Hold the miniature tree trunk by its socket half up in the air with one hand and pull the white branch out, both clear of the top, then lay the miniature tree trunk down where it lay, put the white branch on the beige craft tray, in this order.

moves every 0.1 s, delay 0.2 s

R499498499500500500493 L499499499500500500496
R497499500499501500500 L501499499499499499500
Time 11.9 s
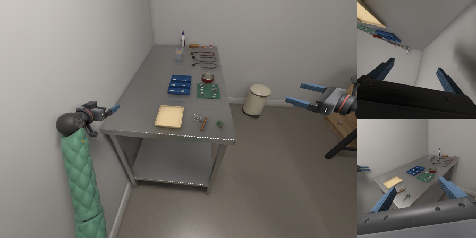C544 R619589377438519577576489564110e675640227 L418622396518531593402500518110e434689255

R493501501498502500486 L505499500497498497492
R488505502497504499500 L510500502494497495500
R483508504495505499493 L515501503491496493496
R478511507492507499500 L519502503488495491500
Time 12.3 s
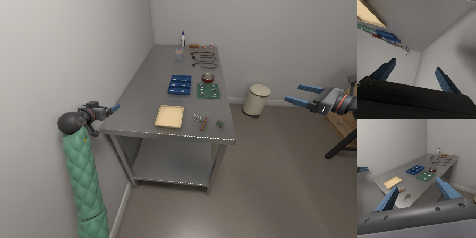C544 R617590378440520577577490563096e676639228 L420622396517534593401504516102e436689257

R474512508491509500493 L521502503487494490496
R472513508490509500500 L522502504487494489500
R471514508490509499493 L523501504487494489496e502493522
R472514508490510499500 L523502503487495490500e469494516
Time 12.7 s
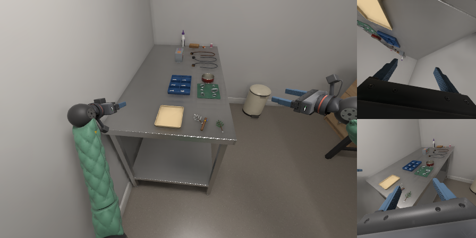C544 R607596381449530581584497554082e679635232 L428623398515547587402520507094e446687266

R470514508490510499492 L521503503486494490496e462494516
R471513508490509499500 L521503503487494489500e476492519
R472514508489509499493 L523501503487494489496e489491522
R474515507489509499500 L523501502487495490500e501491523
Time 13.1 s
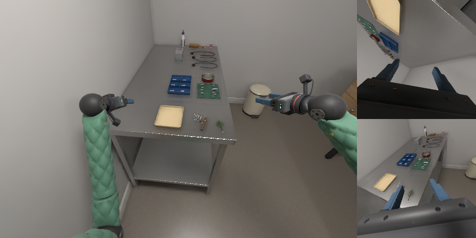C544 R595603385462543582591503541067e677637245 L439625400516561578407535492086e440685273

R472515507490509499493 L524500502487495489496e505490524
R471514507490509499500 L524501502486495489500e502490523
R471513507490510499493 L523501503486495489496e500489523
R471513507490509499500 L522501503487494489500e500490521
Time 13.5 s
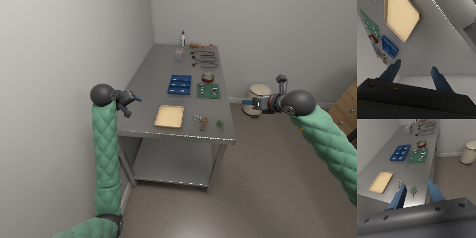C544 R583610388474556578596507527053e669643261 L450626402521572566415547476078e438681281

R472514506490509499493 L523500502487494490496e501490520
R472514506490509499500 L524499502487495490500e503489520
R472513506490509500493 L524500502487495489496e504490518
R472514506490509500500e471504537 L524500502487494489500e504491517
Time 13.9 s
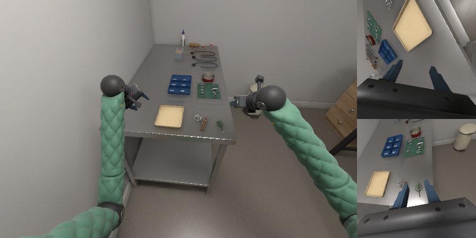C544 R571617392486568572599508512039e656649278 L461627403528580553426553458070e438677290

R471514506489509499500e484489539 L524500502487494489496e505491516
R473515507490509499500e492479539 L523499503488494490500e506490515
R473516507490510499500e493477538 L524499502487494489500e507491515
R475517506490509499500e492479536 L524499502487494489500e507492514
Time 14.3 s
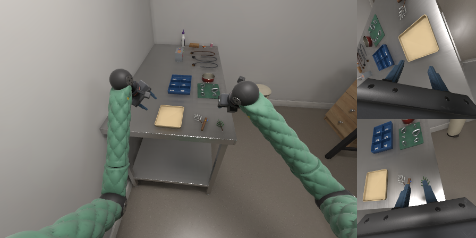C544 R559624395496579561600508497032e645650294 L471627405537584540440554441062e440673297

R476518507490509500500e491478534 L524498503487494489500e507491514
R479521508490509500500e491479530 L524499503487495490500e507492512
R480524508489509500500e490480529 L524498502487495489500e507492511
R485525508490508500500e493480524 L524498502487494489500e506493510
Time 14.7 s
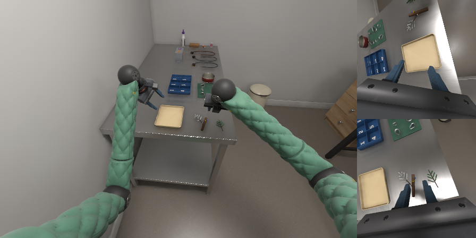C544 R550632397504586551598506483032e642640309 L481628406546584528453551428062e443670302

R491524508492507500500e498479520 L524498503488494490500e506494509
R495520506495505500500e501482514 L523498503488494490500e505494508
R498513503497503500500e500489509 L521498502488495490500e503494508
R500507501498502500500e499495505 L517497502491496492500e500495506
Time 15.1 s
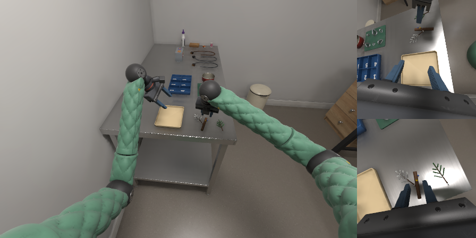C544 R543645402511593535595501469032e640630319 L494628408559579516469540414062e446667305

L512498501494497494500e499496505
L507498500496498496500e498497504
hold
hold
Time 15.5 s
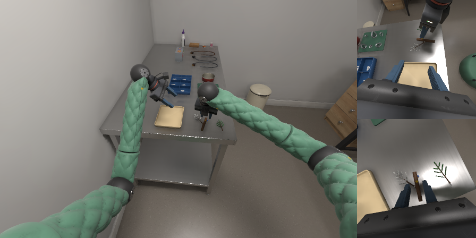C544 R543648403512594533594500466032e641627321 L501628409567574509478531408062e446666307

hold
hold
R499498499
R498497498 L498497498
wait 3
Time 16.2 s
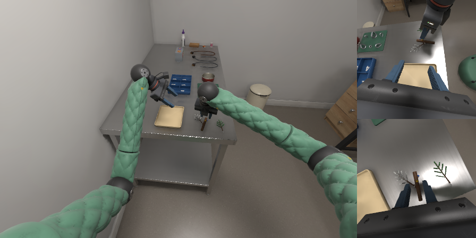C544 R543648402512594533594500466032e641627321 L501627409567574509478531407062e446665307

R501503502e500497502
R502509504e503493503
R503516507e504491503
R504520508e502496501
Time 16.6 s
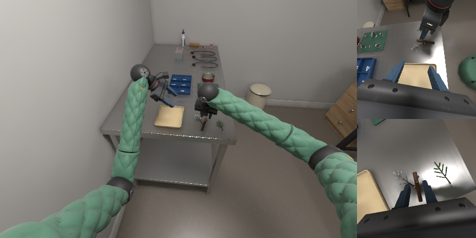C544 R544649403512594533594500466032e641626321 L501627409567574509478531407062e446665308

R503518507
R501514504
R501509503
R501507502
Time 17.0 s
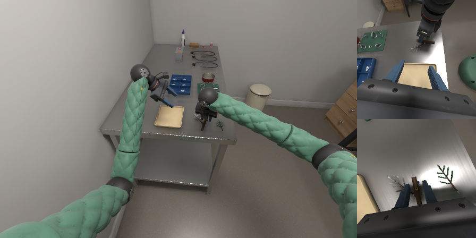C544 R545658407512594533594500466032e643624321 L501627409567574509478531407062e446665307

R500503501
hold
hold
R499498499500500500468
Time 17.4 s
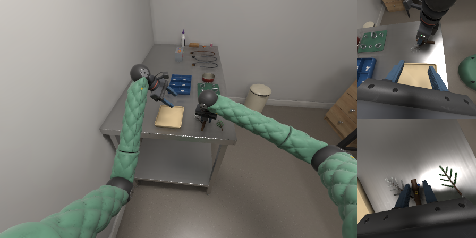C544 R546661408512594533594500466032e643626320 L501627409567574509478531407062e446665307

hold
hold
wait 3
R499490499
R499481499501499499500
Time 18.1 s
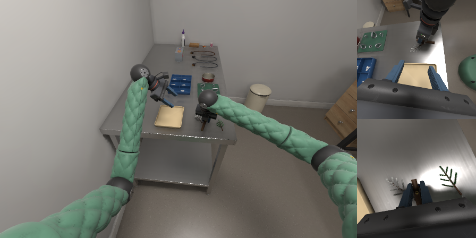C544 R546661408512594533594500466020e643626320 L501627409567574509478531407062e446665307

R499474501503494499500
R499472502504489499500
R499475502505485500500
R498480503506483500500
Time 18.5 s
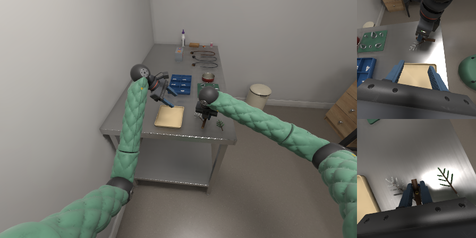C544 R545654408511593535595500470020e644623321 L501627409567574509478531407062e446665307

R499484503507483499500
R498486502507484499500
R498487502506483500500
R498487503506483500500
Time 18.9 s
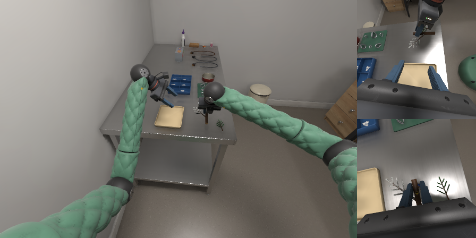C544 R545646410502589545600500494020e650618320 L501627409567574509478531407062e446665307

R498488503507483500500
R498489502507483499500 L500498499
R497489502507483499500 L506498498e493497504
R497489502506484500500 L514498496e485496505
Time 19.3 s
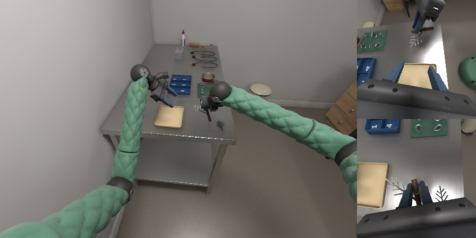C544 R545641411490585552598499519020e656614317 L501627409567574509478531407062e446665307

R497489501506484500500 L525498494e481494507
R498490501506485500500 L535497493e481491510
R499492500505489499500 L539497492e483489512
R499495500503492500500 L539498492e486488513
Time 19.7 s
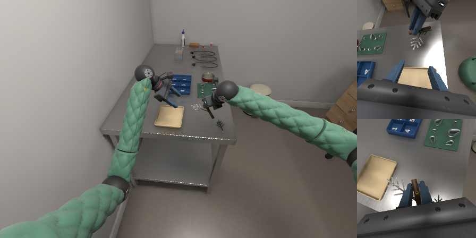C544 R544637412477579556590495543020e661610314 L507627408567574509478531407062e440664309

R499497500 L529498494e495492510
L518498496
L509498497
L503498498
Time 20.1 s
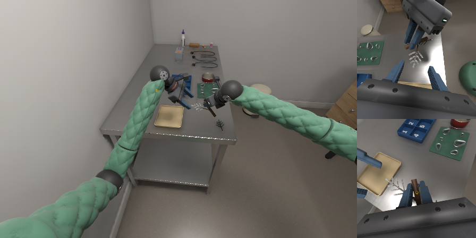C544 R543635413470577557584493554020e663608312 L523627406567574509478531407062e434660313

hold
L499498499
hold
hold
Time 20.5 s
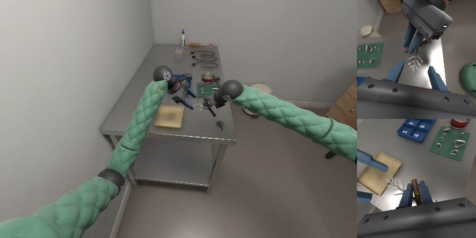C544 R543635413470577557584493553020e663608312 L526626405567574509478531407062e436660313

L505504501501501499500
L511510502501502499500
L514514502501502500500
L514514502
L512512501
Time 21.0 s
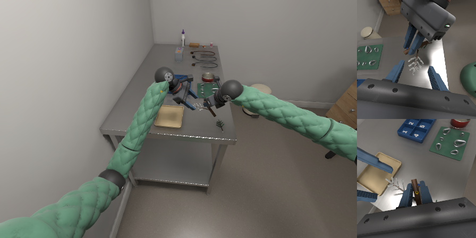C544 R543635413470577557584493553020e663608312 L528629406568573509477532408062e437661313

L508508500
L503503500
hold
hold
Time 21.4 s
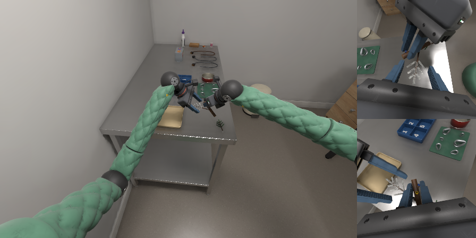C544 R543635413470577557584493553020e663608312 L534635407568573508476532408062e439662312

L499498499501500500460
L499499499501500500460
L499499499500500500460
L499498499500500500490
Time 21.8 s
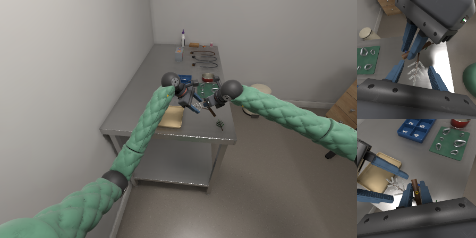C544 R543635413470577557584493553020e663608312 L534635407568573509476533409062e439662312

L500498499500500500490
L500498499500500500490
hold
hold
hold
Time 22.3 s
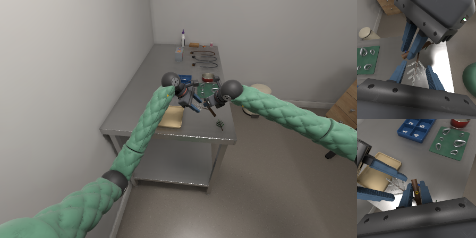C544 R543635413470577557584493553020e663608312 L534635407567574508476533409051e439661312

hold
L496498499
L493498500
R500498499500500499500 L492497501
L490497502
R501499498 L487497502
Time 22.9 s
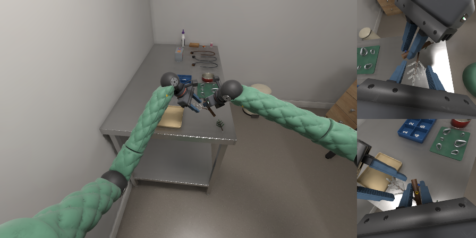C544 R543635413470577557584494553020e663608312 L533635407568573508476533409051e439662312

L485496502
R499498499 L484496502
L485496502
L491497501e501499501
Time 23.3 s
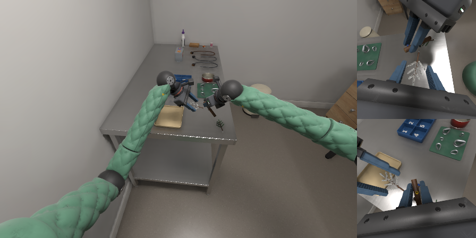C544 R543635413471577557584493554020e663608312 L528634408567573509476533409052e436661312

hold
hold
hold
R499500499499502500500 L496499499499497499500
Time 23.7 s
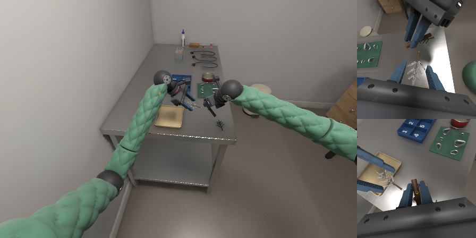C544 R544635413471577557584493553020e663608312 L525634409567573509476533409051e435661312

R499501498498505500500 L492500500498494499500
R499503497497509500500 L489501501497490499500
R500505497496512500500 L486501501497487498500
R500507497495514500500e488507509 L484502501496484498500
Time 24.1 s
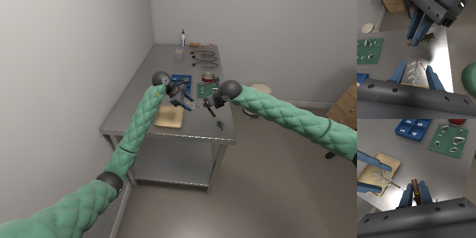C544 R544636413473578556587494549020e662609313 L523634409567573511482531406051e434662311

R501507497494516501500e487507510 L482503502495483498500
R501507497494516501500 L482503502496483497500
R500508496494516500500 L482504502496483497500
R500508496494516500500 L482503502495483498500
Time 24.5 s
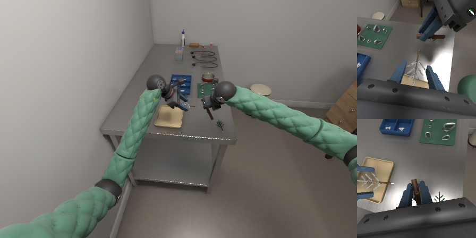C544 R544639412485582554596499529020e659611315 L516636410566572523506525403051e434666305

R500507496494516500500 L482503501495483498500
R500508495493516500500 L481503501495483498500
R501509496494516500500 L481504501495483498500
R500511496494516501500 L481503502495483498500
